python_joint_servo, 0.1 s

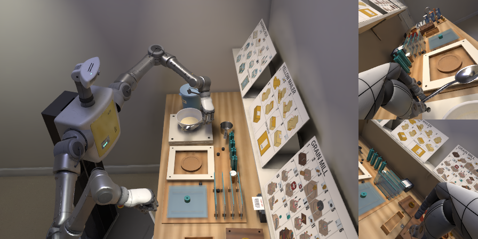R joints 26 61 20 129 86 -96 11, 524 -380 353, 13 10 -99, 81 57 17, 6, tips 16 35 134, 17 67 135, 7 47 80, -11 44 71. L joints 21 95 -31 115 118 -44 -35, 504 430 140, -5 -10 -99, -63 78 -4, 2, tips 17 -40 134, 25 -58 136, 6 -58 135, -11 -56 131. Torso joints 778. Base. Camera 967 -1066 1432, -30 72 -63, 94 34 -6
right.servo_j([0.445, 1.064, 0.349, 2.248, 1.502, -1.670, 0.185])
right.gripper.move(0.006)
right.move_thumb(0.016, 0.035, 0.134)
right.move_index(0.017, 0.067, 0.135)
right.move_middle(0.007, 0.047, 0.080)
right.move_ring(-0.011, 0.044, 0.071)
left.servo_j([0.362, 1.660, -0.547, 2.008, 2.052, -0.776, -0.603])
left.gripper.move(0.002)
left.move_thumb(0.017, -0.040, 0.134)
left.move_index(0.025, -0.058, 0.136)
left.move_middle(0.006, -0.058, 0.135)
left.move_ring(-0.011, -0.056, 0.131)
torso.move(0.778)
base.move(0.000, 0.000, 0.000)

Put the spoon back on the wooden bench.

right.move_index(0.016, 0.066, 0.135)
left.servo_j([0.358, 1.662, -0.564, 1.963, 1.996, -0.694, -0.487])
left.gripper.move(0.000)
left.move_thumb(0.018, -0.061, 0.126)
left.move_index(0.023, -0.045, 0.131)
left.move_middle(0.006, -0.054, 0.133)
left.move_ring(-0.011, -0.054, 0.130)
